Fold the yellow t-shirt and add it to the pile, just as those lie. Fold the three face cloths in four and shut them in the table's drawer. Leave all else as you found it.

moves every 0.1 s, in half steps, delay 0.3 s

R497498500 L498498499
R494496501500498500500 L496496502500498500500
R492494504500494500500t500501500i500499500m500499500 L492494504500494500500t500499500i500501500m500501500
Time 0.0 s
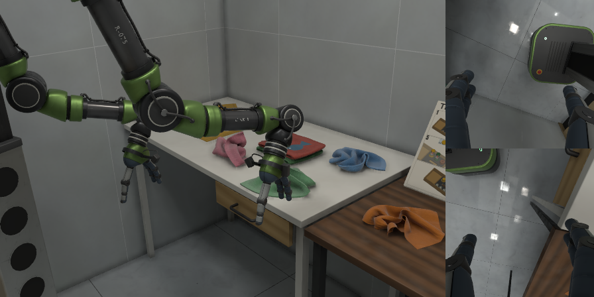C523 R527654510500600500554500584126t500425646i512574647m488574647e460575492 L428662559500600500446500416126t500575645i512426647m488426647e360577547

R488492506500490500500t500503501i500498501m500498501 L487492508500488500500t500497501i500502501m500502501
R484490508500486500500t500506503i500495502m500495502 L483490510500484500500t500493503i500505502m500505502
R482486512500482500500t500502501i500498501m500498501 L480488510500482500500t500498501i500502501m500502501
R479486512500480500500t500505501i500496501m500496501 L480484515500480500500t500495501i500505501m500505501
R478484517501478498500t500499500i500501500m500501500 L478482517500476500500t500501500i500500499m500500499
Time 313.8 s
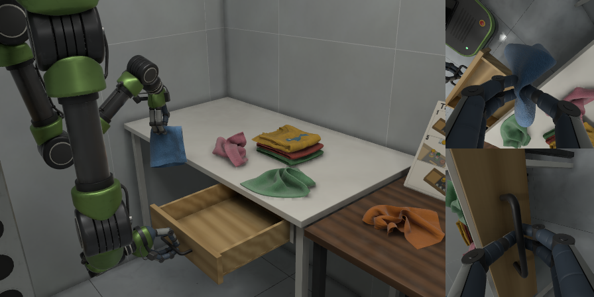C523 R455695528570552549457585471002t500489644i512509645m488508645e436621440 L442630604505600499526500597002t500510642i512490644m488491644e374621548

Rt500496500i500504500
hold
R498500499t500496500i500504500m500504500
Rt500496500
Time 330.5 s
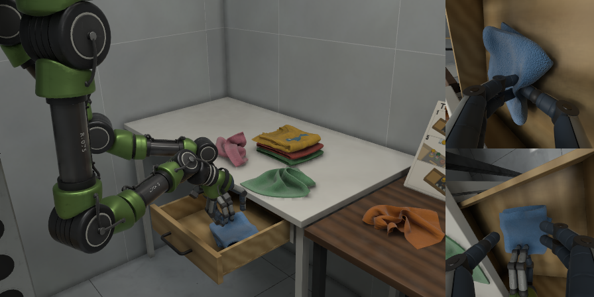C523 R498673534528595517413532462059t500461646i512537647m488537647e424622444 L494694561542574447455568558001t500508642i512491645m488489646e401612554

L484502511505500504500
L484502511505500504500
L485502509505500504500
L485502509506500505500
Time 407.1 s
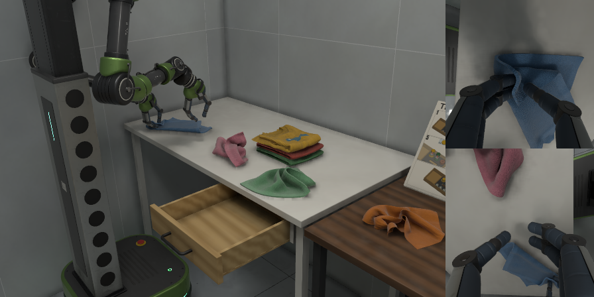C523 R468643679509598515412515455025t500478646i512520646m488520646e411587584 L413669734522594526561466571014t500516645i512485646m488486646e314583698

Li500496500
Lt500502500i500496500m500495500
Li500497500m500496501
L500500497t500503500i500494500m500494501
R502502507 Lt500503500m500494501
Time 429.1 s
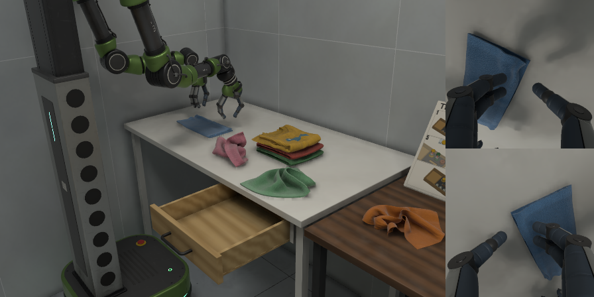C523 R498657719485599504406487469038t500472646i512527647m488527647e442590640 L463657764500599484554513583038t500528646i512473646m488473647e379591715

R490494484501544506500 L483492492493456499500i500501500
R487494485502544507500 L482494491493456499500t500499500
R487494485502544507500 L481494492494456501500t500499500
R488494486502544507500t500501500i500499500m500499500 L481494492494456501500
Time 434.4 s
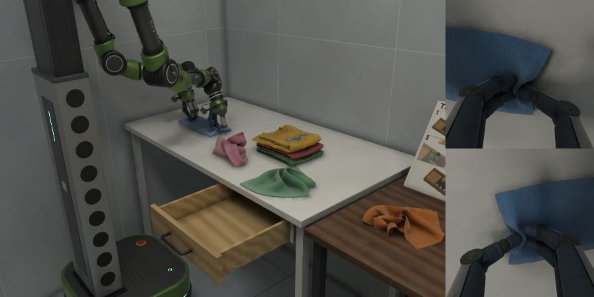C523 R485672712494598517439483577000t500495638i512511643m488510643e439590642 L452671755515598490439517577000t500506639i512489643m488490643e378591712

Rt500505499i500493498m500493498 Lt500495499i500508498m500507498
R497502500t500509496i500489496m500489496 Lt500490496i500512496m500511496
Rt500510496i500488496
Rt500512495i500487495m500487495 Lt500488494i500514494m500513494
Rt500512494i500487494 Lt500487494m500514494
Rt500513494i500486494m500487494 Li500514494
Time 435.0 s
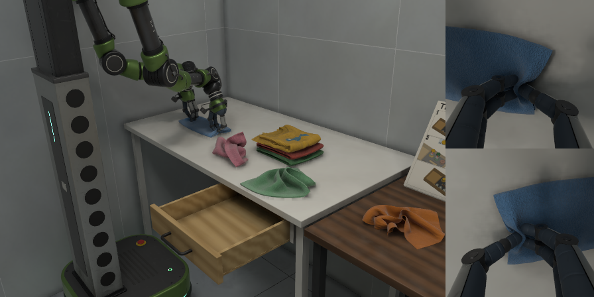C523 R485672712494598517439483578000t500495640i512510644m488510644e439589642 L452671754515598490439517577000t500506641i512490645m488491645e378591712

Rm500486494
Li500515494
hold
hold
Lt500486493
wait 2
R498498499 L498498499498500499500
R498492499502500501500 L497494498497500498500
R500486497505500504500 L496486499495502496500
R500480497506500505500t500514493i500485494 L496480499495502496500m500514493
R501476496506502505500 L497476500495502496500i500515493
R501474496506502505500 L497476500494502495500
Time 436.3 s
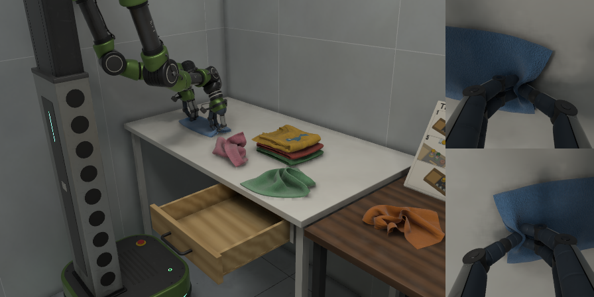C523 R484671712494598518439482577000t500495641i512510645m488509645e439590642 L452671754516598489439519577000t500505641i512490645m488491645e378591712

R501478496i500485493m500485493 L497478500
R500484497503500502500 L497482500495500496500
R498490499503500502500
hold
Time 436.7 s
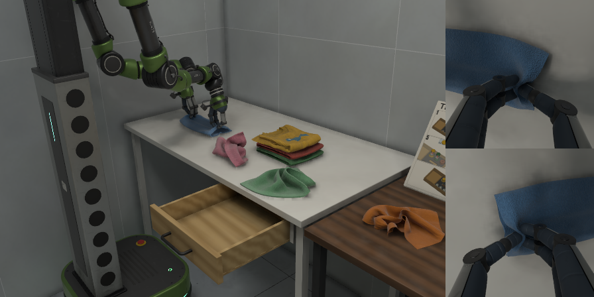C523 R485667712491597522441477577000t500495641i512509645m488509645e439590639 L452667754519597485441523577000t500505641i512491645m488491645e376592712

Lm500515493
hold
hold
R498506499498500499500 L498506499502500501500
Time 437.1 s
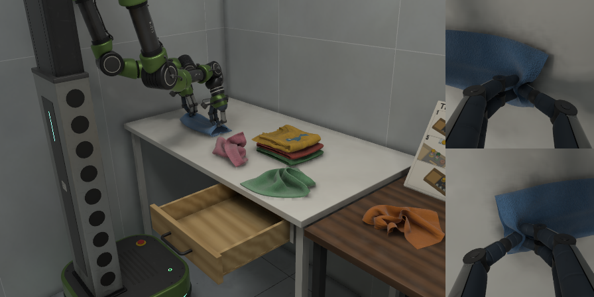C523 R485665712490597523441475577000t500495641i512509645m488509645e438591638 L452665754520597484441525577000t500505641i512491645m488491645e375592712

R498512499497500498500 L498512499503500502500
R500518500495500496500 L500518497
R498522499495500496500 L501520498506500502500
R497522500495500496500 L501522498506500502500
R498518499 L500518497
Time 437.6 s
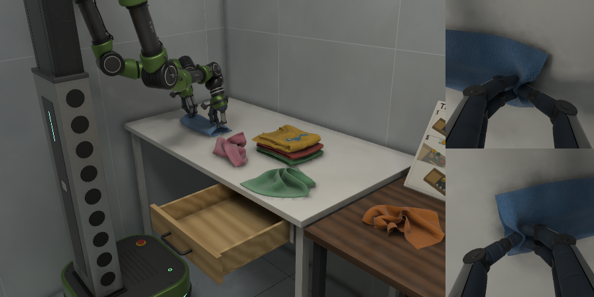C523 R485667712490597522441477577000t500495641i512509645m488509645e439590639 L452667754519597485441524577000t500505641i512491645m488491645e375592712

R498510499 L498510499503500502500
R498504499500500497500 L498504499
hold
hold
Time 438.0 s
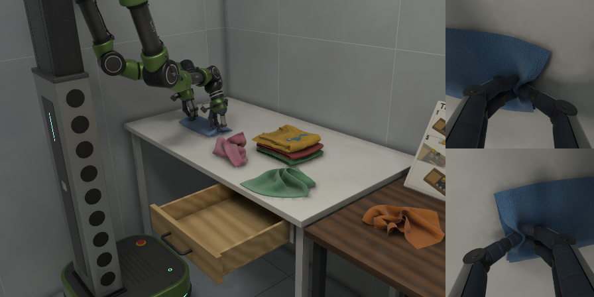C523 R485671712492598519440480578000t500495641i512509645m488509645e439590641 L452670754518598487440521577000t500505641i512491645m488491645e377592712

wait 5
R501500496t500509496i500490496m500490496 L497500500t500491497i500510496m500510496
R502500494t500497501i500500499m500500499 L495500503t500504502i500500499m500499500
R503500492t500488504i500507501m500507501 L493500505t500512504i500493501m500493501
R503498492t500487504i500507501m500507501 L493500505t500513504i500493501m500492501
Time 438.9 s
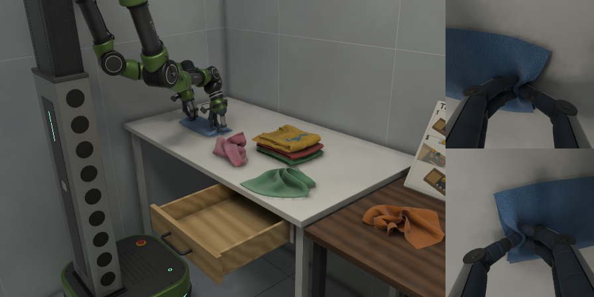C523 R485671712493598519440480578000t500495641i512509645m488509645e439590641 L452671754517598488440520578000t500505641i512491645m488491645e377592712

R505498491t500484503i500511501m500511501 L493500505t500516503i500489501m500489501
R503500492t500490502m500506501 L495500506t500508501i500491501m500494501
R503500492t500488501i500511501m500507501 L496500505t500506501i500489501m500493501
R503502492t500489501i500505500 L496500505t500505500i500491500m500495500
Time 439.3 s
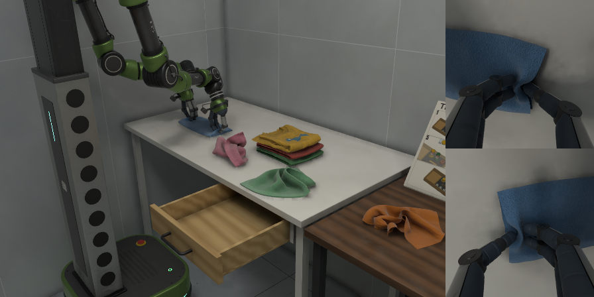C523 R485671711493598519440480578012t500485645i512515646m488515646e439590640 L451671755517598488440520578014t500516645i512485646m488485646e377592712

R505502491t500486501i500504500m500506500 L493500505t500508500i500492500m500494500
R505502491t500488501 L493498505t500509500i500499500
R503496492t500489501 L495494503
R501492496 L499488502t500506501i500503500
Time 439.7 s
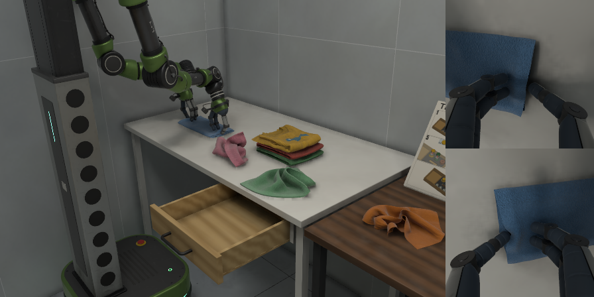C523 R486670710493598519440480578030t500476645i512524647m488522647e439590640 L450671757517598488440520578031t500523645i512473647m488477647e376592712

R500484497t500496500i500499500m500499500 L500480500
R500478497502500501500t500506499i500496499m500496499 L501476498t500499500i500499500m500499500
R500478497505500504500t500503500i500502500m500502500 L502480494503500502500i500499500
R502482497509500507500t500503500i500504500m500504500 L509486489507500508500t500499500i500498500m500497500
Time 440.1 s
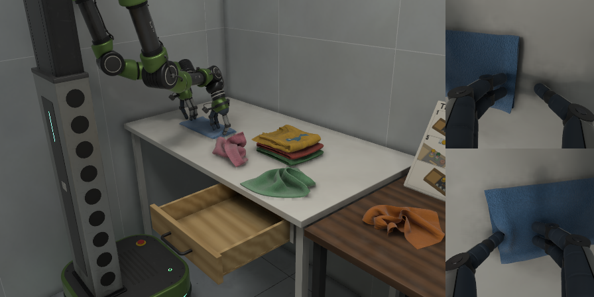C523 R487669709493598519440481578042t500466646i512526647m488526647e439590639 L450670757517598488440520578040t500531645i512473647m488474647e376592712

R505486494511498511500 L514492485510500510500
R508486493513498513500t500499500i500504500m500504500 L515494484512498514500t500501500i500498500m500497500
R508488493513498513500 L514496485512498514500t500501500i500498500
R507488495513498510500 L513496487510498513500
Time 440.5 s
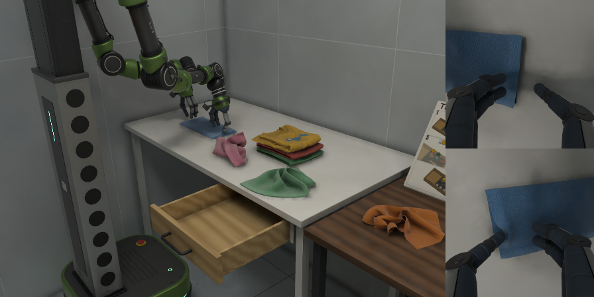C523 R487666709490597523441476577040t500470645i512527646m488527646e439591637 L451666756514599490440516578041t500530645i512472647m488472647e376592712

L507496491
R500494497 L502498494503500502500
R498496499502500501500
hold
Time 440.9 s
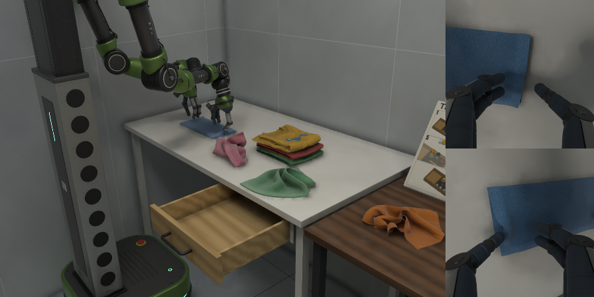C523 R489664708483594530442466574044t500469645i512530646m488530646e439591635 L453666754506600497438506578043t500531646i512470647m488470647e381591712

hold
L505500491
R501498496502500501500 L510500480
R502496494503500502500 L515504474500500503500
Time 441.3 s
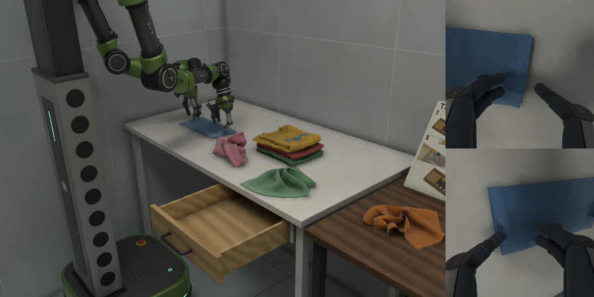C523 R489663708482593531442465573044t500469645i512530646m488530646e439591634 L453666754506600498438505578044t500531646i512470647m488470647e382590712

R503496492505500504500 L517508472
R503496492 L513514480
R502496494503500502500 L505518487502500501500
R501496496 L502520494
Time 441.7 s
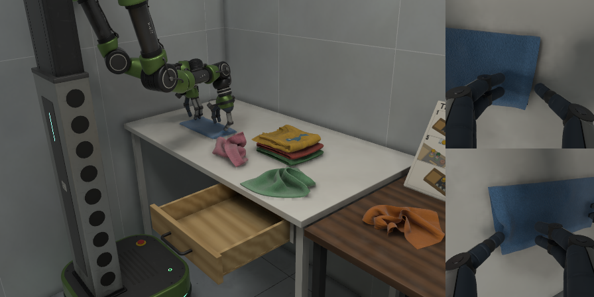C523 R489663708481593532442463573044t500469645i512530646m488530646e439591634 L456666751505600498438504578044t500531646i512470647m488470647e383590712

L500520497
L497512500
L496506502m500501500
L493504505t500494499i500504499m500505499
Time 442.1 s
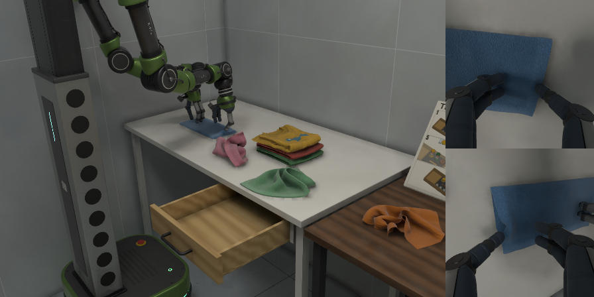C523 R490663707480592533443461572044t500469645i512530646m488530646e439592633 L457670749504600499438503578044t500531646i512470647m488470647e386589712

L493504505t500488497i500510498m500510498
L492504507t500481494i500516496m500516496
L492502504t500478492i500519495m500519495
L492500504t500482494i500516496m500516496
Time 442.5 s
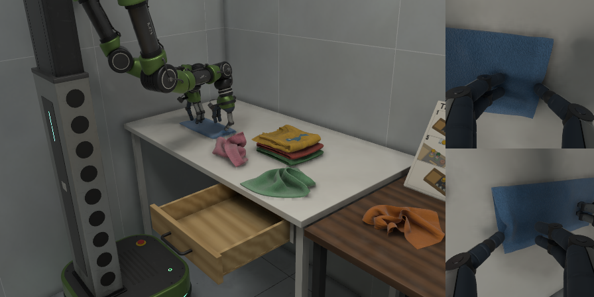C523 R490663707480592533443461572044t500469645i512530646m488530646e439592633 L457671749504600499438503578039t500528645i512471646m488472646e387589712

L492500504t500490497
L493500505t500494499i500508499m500507499
L493500505t500495500i500507499
L493500505
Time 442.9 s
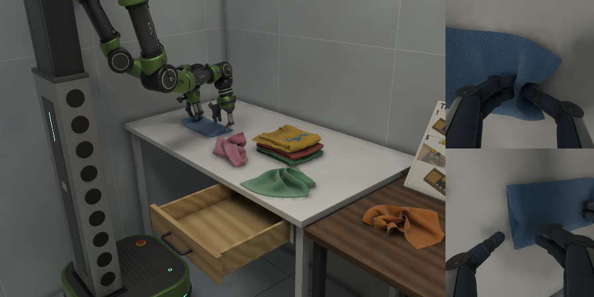C523 R490663707480592533443461572044t500469645i512530646m488530646e439592633 L456671750504600499438503578007t500510640i512486643m488487643e386589712

L493502505t500492497i500510497m500509497
L493502505t500489495i500512496m500511496
Lt500490496i500511496m500511497
Lt500491497i500510497m500510497
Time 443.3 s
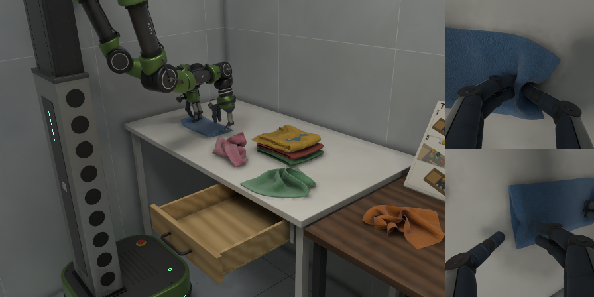C523 R490663707480592533443461572044t500469645i512530646m488530646e439592633 L455671751504600499438503578007t500510642i512486645m488487644e385589712

Lt500492497m500509497
L497502500t500487494i500514495m500514495
Lt500485493i500515494m500515494
Li500516494
Lt500485493m500515494
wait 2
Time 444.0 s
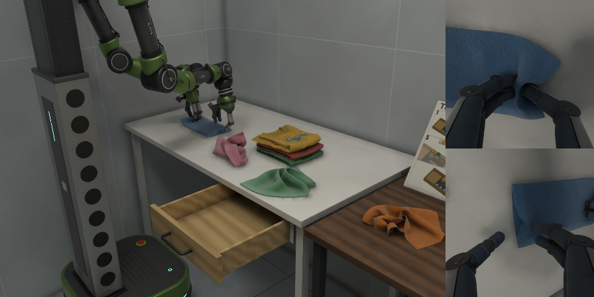C523 R490663707480592533443461572044t500469645i512530646m488530646e439592633 L455671751504600499438503578005t500510642i512487645m488488645e385590712

Lt500484492
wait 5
L496500502494500495500
L495496503487500490500
L493492505480500484500
L492490507474500477500i500516493
L492488507471500475500
L492486507473500473500
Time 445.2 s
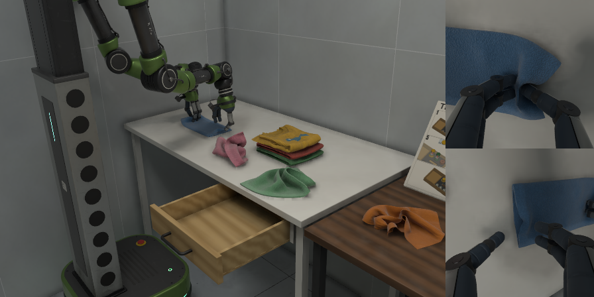C523 R490663707480592533443461572044t500469645i512530646m488530646e439592633 L455670752508600494438510578004t500509642i512488646m488488645e383590712

L493486505476500479500
L495488503481500482500t500485493m500516493
L496492502489500489500
hold
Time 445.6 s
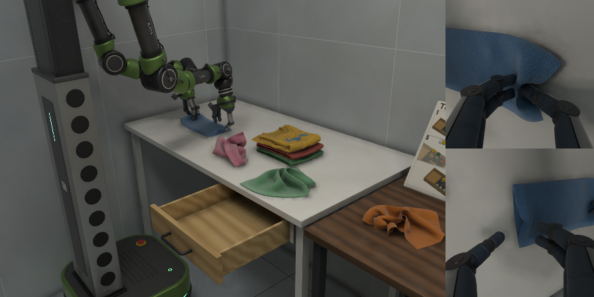C523 R490663707480592533443461572044t500469645i512530646m488530646e439592633 L454668753523595477441532574004t500508641i512487646m488488645e377591713

hold
hold
R493498505497500498500 L498500499497500498500
R486500514494500495500 L498500499494500495500
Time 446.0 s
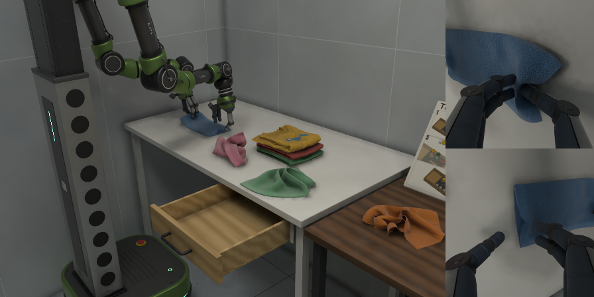C523 R490663707480592533443461572044t500469645i512530646m488530646e439592633 L453667753529591471444541572004t500508641i512487646m488488645e375592713

R479500527489500491500 L498500499489500491500
R472504532483500489500 L498500499487500490500
R474506533481498488500 L498500499486500489500
R477508530480498487500 L498500499486500489500
R481512524480500487500 L500500500487500490500
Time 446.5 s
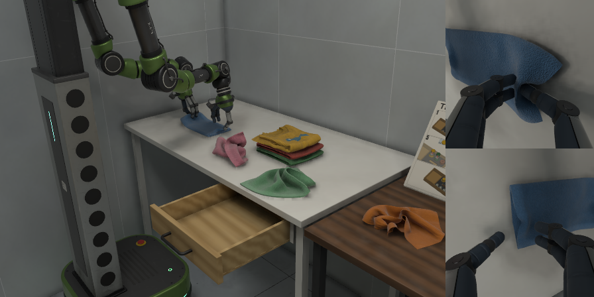C523 R488663709482594530442465574044t500469645i512530646m488530646e439591635 L454667753531589467445545570004t500508641i512487646m488488646e374592714

R484516518481500488500 L500498500491500493500
R487520513481500488500
R491524508483500489500 Li500517492
R495526503
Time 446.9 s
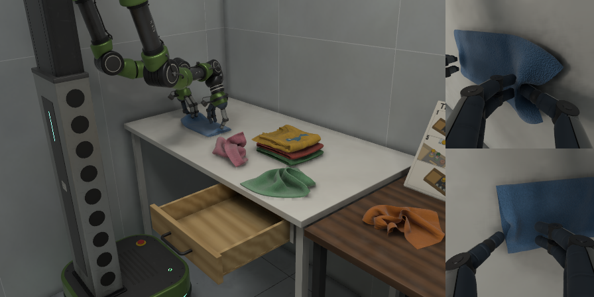C523 R484665714490598518439480577044t500469645i512530646m488530646e440589643 L454668753537584460448554566004t500508641i512487646m488487646e374592714

R498526499
R498518499
R496508502t500503500i500498500m500498500
R495504503t500507498i500495499m500495499
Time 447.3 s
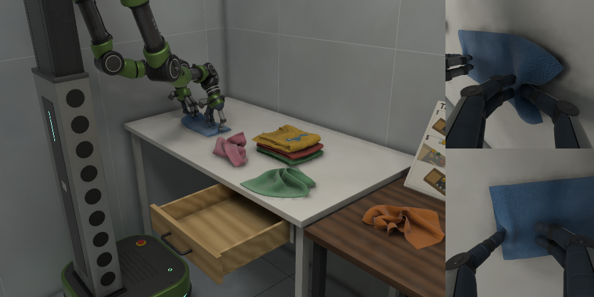C523 R482669716496600508438492578044t500469645i512530646m488530646e441587650 L454667753538582458449556565004t500508641i512487646m488487646e374592715

R495504503t500515496i500489498m500489498 L500500497
R495502503t500523492i500483495m500482495
R495502503t500521493i500482495m500482495
R493500502t500515495i500485496m500485496
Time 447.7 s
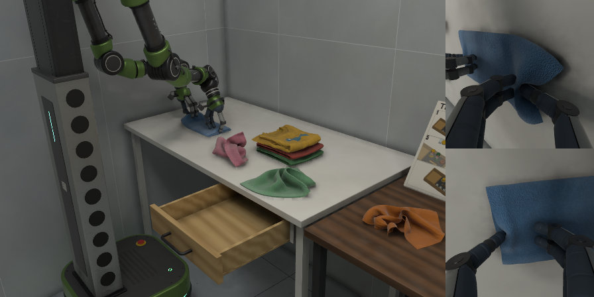C523 R482671717497600507438492578042t500470645i512529646m488529646e441586651 L454667753538583458449556565004t500508641i512487646m488487646e374592715

R494500501t500507499i500491499m500491498
R494498501t500504500i500494500m500493499
R496500502
R495500503t500505499m500494499
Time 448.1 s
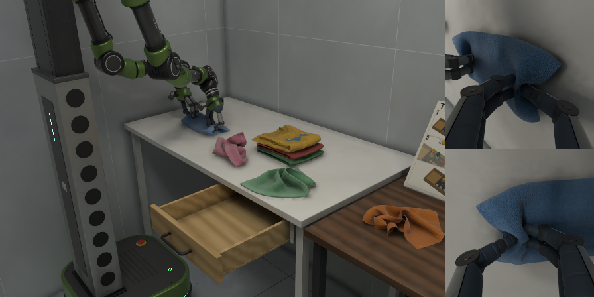C523 R481672718496600508438492578006t500491639i512513642m488514643e441586652 L454668753538582458449556565004t500508641i512487646m488487646e374592715

R495500503t500508498i500493498m500492498
R495500503t500512495i500490496m500489496
R495500503t500512495m500489496
Rt500510496i500491497m500490497
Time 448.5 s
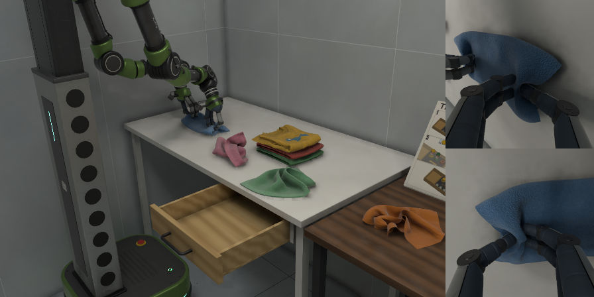C523 R481671719496600508438492578006t500489641i512512644m488513644e441585653 L454667753538583458449556565004t500508641i512487646m488487646e374592715

Rt500509497i500492498m500491498
Rt500508497i500493498m500492498
Rt500514494i500488496m500488496
Rt500516493i500487495m500487495
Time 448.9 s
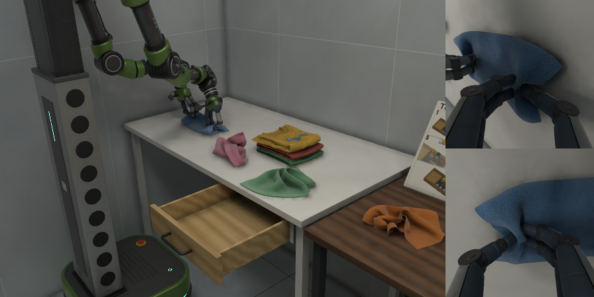C523 R480671719496600507438492578004t500490641i512511644m488512644e441585653 L454667753538583458449556565004t500508641i512487646m488487646e374592715

Rt500516492m500486494
Rt500516492i500486494
hold
hold
hold
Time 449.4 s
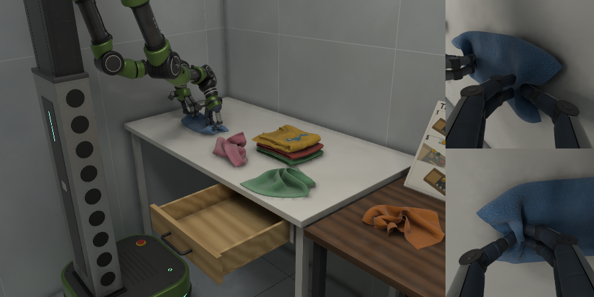C523 R480671719496600508438492578003t500490642i512510645m488511645e441585653 L454667753538583458449556565004t500508641i512487646m488487646e374592715

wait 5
R501496498506500502500 L498496499
R502490497511500506500 L498492499502500501500
R501484496517500511500 L498488499503498502500
R502478494523500516500 L498486499506498502500
R502474494526500518500m500486494 L498484499508500503500
R504472495528500519500 L500484497506500505500
R504472495526500518500 L500482497506500505500
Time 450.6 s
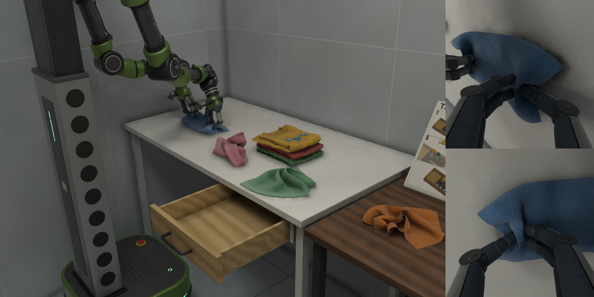C523 R480670719493599513439486578003t500491642i512510645m488511645e440587650 L454667753537583459448556565004t500508641i512487646m488487646e373592714

R502474497528500517500 L498484499506500505500
R501478496523500516500 L498486499
R501482496519502512500 L498490499503500502500
L498494499
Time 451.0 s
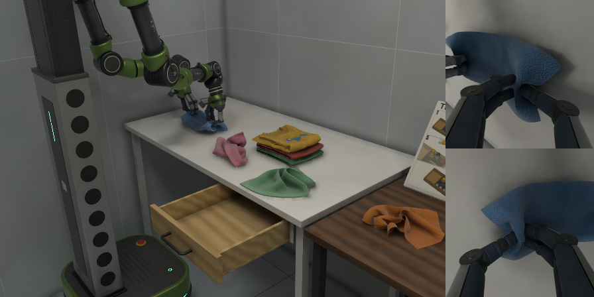C523 R480665719482594529442466574002t500491642i512511645m488511645e440590641 L454664753535586463447551567004t500508641i512487646m488487646e373592714

Lt500485493
R498498499502500501500
hold
hold
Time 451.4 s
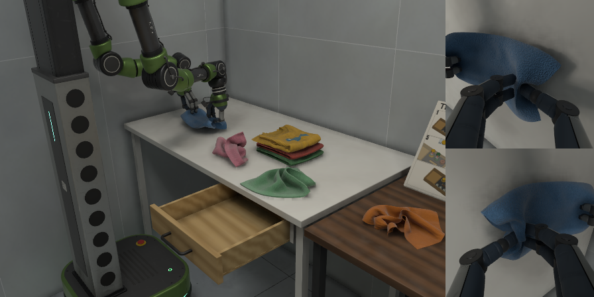C523 R481662719475588540446453569002t500492641i512511645m488511645e439591637 L453662753534587465446549568004t500508641i512487646m488487646e373592713

R500492497 L500488497501500498500m500517493
R500482497 L500478497
R500468497503500500500 L500466497500498497500
R500458497504500501500 L501460498
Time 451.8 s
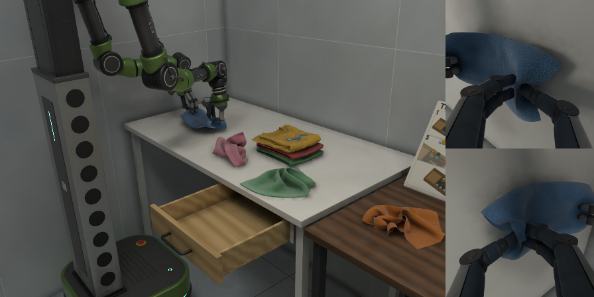C523 R481662719474588541446452569002t500492641i512511645m488511645e439591637 L453662753534587465446549568004t500508641i512487646m488487646e373592713

R500452497504502501500 L501454498498498496500
R500452500504502501500 L501452498498500496500
R500452500504502501500 L501452498498500496500
R501454498504500501500 L501452498498500496500
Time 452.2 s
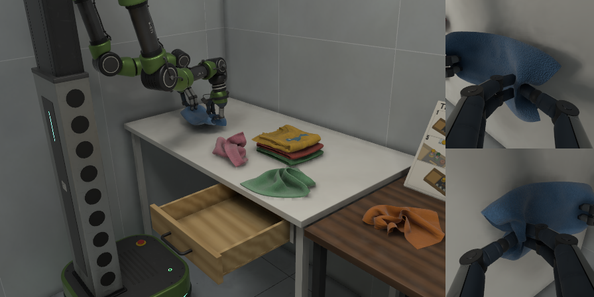C523 R481657719474587542446451568002t500492641i512511645m488511645e438591635 L454657753535587465446549568004t500508642i512487646m488487646e372592712

R500460497504500501500 L498460499498498496500
R500468497 L498468499i500518492
hold
R500492500502500501500 L500492497498500499500
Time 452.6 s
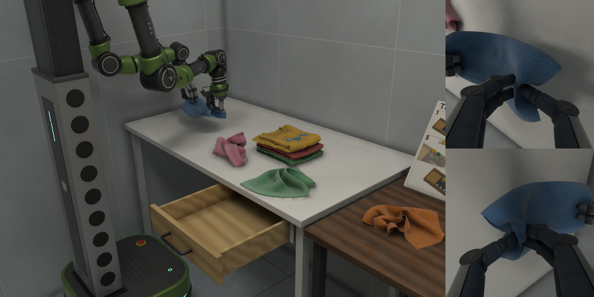C523 R481648719474586544447449568002t500492641i512511645m488511645e438592634 L454648753537586464447551567004t500508641i512487646m488487646e371593712

hold
hold
R498498499 L498498499
hold
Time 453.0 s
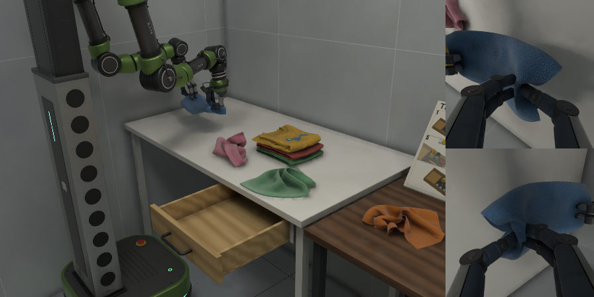C523 R481645719474585545447448567002t500492641i512511645m488511645e438592634 L454645753539585464447552567004t500508641i512487646m488487646e371593712

B495497500
B486493500
B475488500
B466483500
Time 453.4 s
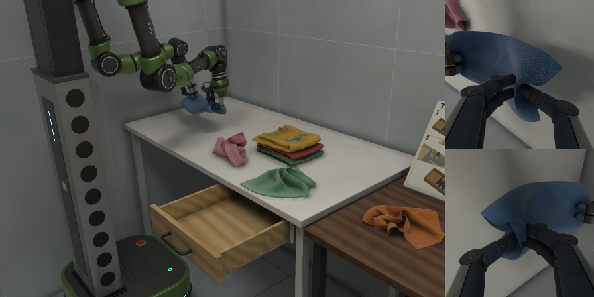C523 R481644719474585546447448567002t500492641i512511645m488512645e438592634 L454644753539585464447553567004t500508641i512487646m488487646e371593712

B458478500
B451475501
B446472501
B443471500
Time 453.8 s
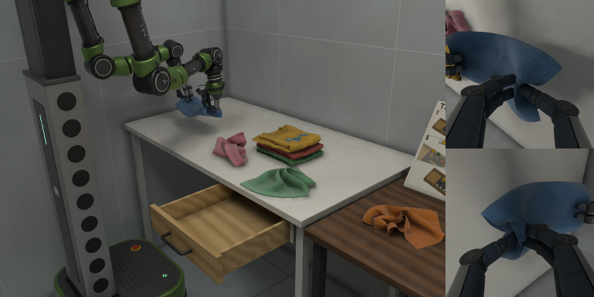C523 R475645707474585545447448567002t500492641i512511645m488512645e433592623 L448645741539585463447553566004t500508641i512487646m488487646e366593702

B442471500
B443471500
B445472500
B449474500
